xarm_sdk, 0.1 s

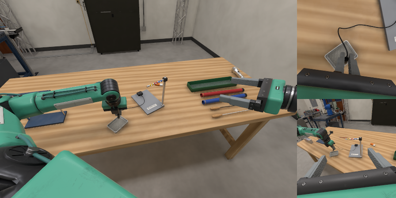R 549 -29 358, 20 94 -27, 98 -20 0, 110. L 473 413 83, 21 15 -97, 58 -81 0, 11. Camera 128 41 620, 65 35 -67, 47 -88 0
right.set_servo_cartesian([548.9, -29.1, 357.9, 179.2, -74.6, 79.0])
right.set_gripper_position(850)
left.set_servo_cartesian([473.0, 413.2, 82.5, 179.9, -15.1, 35.6])
left.set_gripper_position(83)

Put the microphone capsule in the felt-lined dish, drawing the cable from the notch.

right.set_servo_cartesian([549.1, -29.3, 357.8, 179.2, -74.7, 79.0])
left.set_servo_cartesian([463.3, 412.5, 63.5, 180.3, -8.5, 36.5])
left.set_gripper_position(53)
